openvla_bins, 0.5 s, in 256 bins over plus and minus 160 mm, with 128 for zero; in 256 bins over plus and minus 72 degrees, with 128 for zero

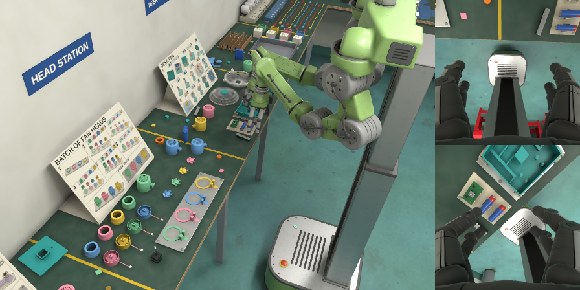R 186 -201 1917, -2 77 64, 92 -23 31, 78, tips 18 -47 147, 18 47 147, -18 47 147, -18 -47 147. L 174 -102 1671, -3 77 64, 37 -59 72, 126, tips 18 74 147, 18 -74 147, -18 -74 147, -18 74 147. Base. Camera 1197, 3 -77 -64

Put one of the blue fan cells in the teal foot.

126 165 124 130 86 92 157 128 128 128 128 128 128 128 128 128 128 128 128 128 128 128 128 128 128 255 128 128 128 128 128 128 128 128 128 128 128 128 128 128 128
